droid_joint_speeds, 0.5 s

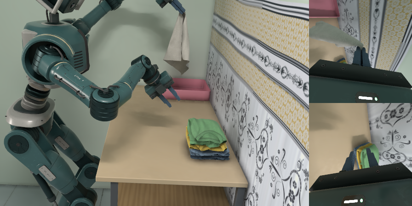R joints 70 46 -70 120 -136 79 -22, 521 -139 166, 66 14 -73, 74 -1 67, 35. L joints 132 40 -95 86 87 -79 -61, 575 205 490, 74 -4 -67, 63 -30 72, 2. Torso joints 340. Base. Camera 341 -1385 646, 8 93 -37, 100 -6 6

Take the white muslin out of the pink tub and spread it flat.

[0.00, 0.00, 0.00, 0.00, 0.00, 0.00, 0.00, 0.68, 0.00, 0.00, 0.00, 0.00, 0.00, 0.00, 0.00, 0.96, 0.000, 0.000, 0.000, 0.000]
